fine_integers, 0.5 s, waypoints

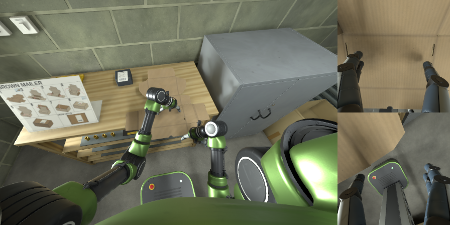R 322 -210 -8, 2 -8 -100, -40 -92 7, 126, tips 0 -75 146, 12 74 147, -12 73 147. L 535 -87 38, 22 1 -98, -10 -100 -3, 126, tips 0 75 145, 12 -74 147, -12 -74 147. Base. Head -10 57. Camera 101 -13 694, 54 -9 -84, -17 -99 0
32163,-20994,-809,30024,-6202,531,12610,0,-7469,14571,1152,7368,14672,-1152,7335,14699,53507,-8702,3812,-31004,1533,-3419,12610,0,7526,14524,1152,-7409,14659,-1151,-7436,14650,0,0,0,-1707,9889

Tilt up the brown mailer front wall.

34361,-20975,-536,30030,-6418,483,12610,0,-7414,14604,1151,7360,14675,-1151,7369,14686,53677,-8847,758,-31049,1676,-3529,12610,0,7506,14518,1152,-7402,14664,-1151,-7450,14630,-1,15,2,-1707,9889
